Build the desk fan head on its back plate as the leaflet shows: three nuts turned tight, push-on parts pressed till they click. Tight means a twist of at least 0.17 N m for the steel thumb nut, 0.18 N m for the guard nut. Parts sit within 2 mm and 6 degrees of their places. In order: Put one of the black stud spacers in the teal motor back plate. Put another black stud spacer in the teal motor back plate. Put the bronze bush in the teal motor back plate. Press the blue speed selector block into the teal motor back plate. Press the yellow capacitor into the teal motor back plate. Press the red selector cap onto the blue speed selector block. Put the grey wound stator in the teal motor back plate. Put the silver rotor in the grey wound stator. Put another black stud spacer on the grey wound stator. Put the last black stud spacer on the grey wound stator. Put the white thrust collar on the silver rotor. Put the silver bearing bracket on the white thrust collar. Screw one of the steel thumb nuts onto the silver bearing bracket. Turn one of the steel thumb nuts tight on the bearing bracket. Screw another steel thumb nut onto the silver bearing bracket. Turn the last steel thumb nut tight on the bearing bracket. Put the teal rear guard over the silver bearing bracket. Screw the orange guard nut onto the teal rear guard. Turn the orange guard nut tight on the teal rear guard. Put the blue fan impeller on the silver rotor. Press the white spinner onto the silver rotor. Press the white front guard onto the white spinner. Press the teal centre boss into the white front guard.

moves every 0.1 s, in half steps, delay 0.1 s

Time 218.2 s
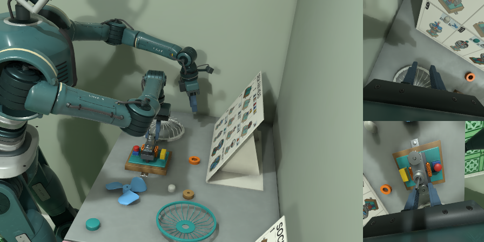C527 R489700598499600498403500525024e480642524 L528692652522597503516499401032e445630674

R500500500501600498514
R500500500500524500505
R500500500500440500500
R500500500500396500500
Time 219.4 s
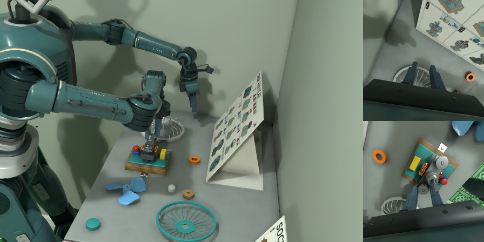C527 R489700597500600499421499439029e482638524 L528692652522597503516499401032e445630674

hold
hold
R501500498500546500492
R501500498500592500500
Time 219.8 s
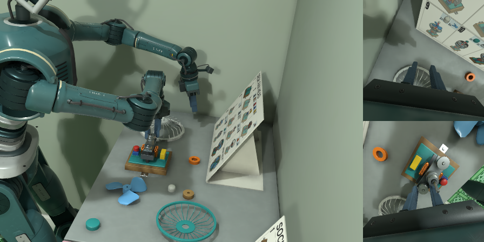C527 R489700598500600499420499440028e482638524 L528692652522597503516499401032e445630674

R500500500500612500500
R500500500500612500500e492522501
R500500500501612498500
R500500500501614498500
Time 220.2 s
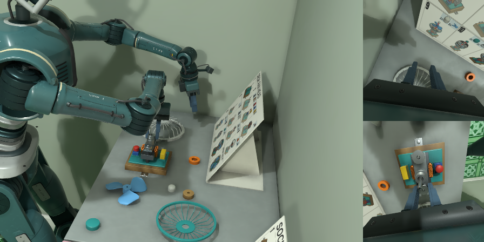C527 R489700598500600499403500525024e480642524 L528692652522597503516499401032e445630674

R500500500500614500500
R500500500500598500505
R500500500500522500500
R500500500500438500500
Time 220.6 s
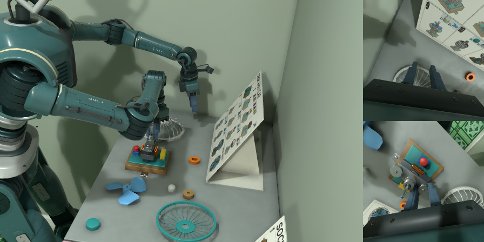C527 R489700598499600499435501576028e479644524 L528692652522597503516499401032e445630674

R500500500500394500500
R500500500500388500500
R500500500499388502500e504488498
R500500500499388502500
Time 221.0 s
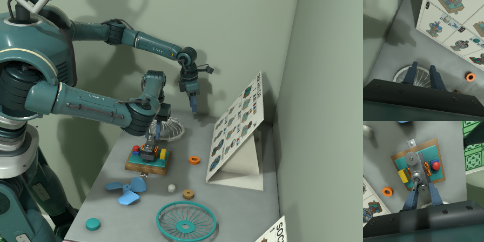C527 R489700598500600499400500503029e481641524 L528692652522597503516499401032e445630674

R500500500499388502500
R500500500500402500492
R500498500500478500500
R498500499500560500500
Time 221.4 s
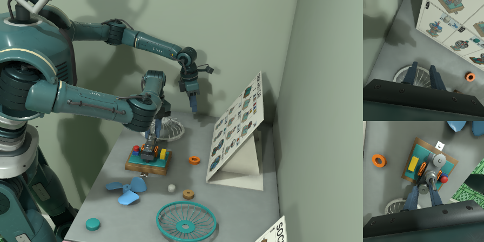C527 R489700598500600499416499445024e482638525 L528692652522597503516499401032e445630674

R500500500500604500500
R500500500501614498500
R500500500501614498500e491524498
R500500500501614498500
